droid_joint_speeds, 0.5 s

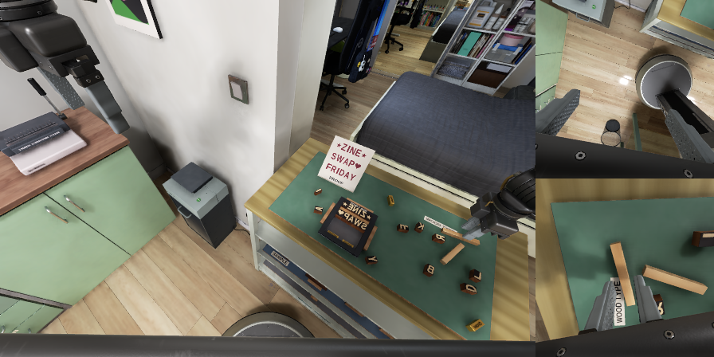R joints 100 74 -123 92 -67 3 43, 412 -589 53, -1 1 -100, -90 43 1, 24. L joints 156 33 -125 115 -75 50 131, 410 270 449, 0 0 -100, -52 -86 0, 110. Torso joints 686. Camera 127 0 632, 64 1 -77, 1 -100 0

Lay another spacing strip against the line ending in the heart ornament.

[-0.04, -0.01, 0.00, -0.02, 0.04, 0.00, -0.01, 0.78, 0.00, 0.00, 0.00, 0.00, 0.00, 0.00, 0.00, 0.00, 0.000]
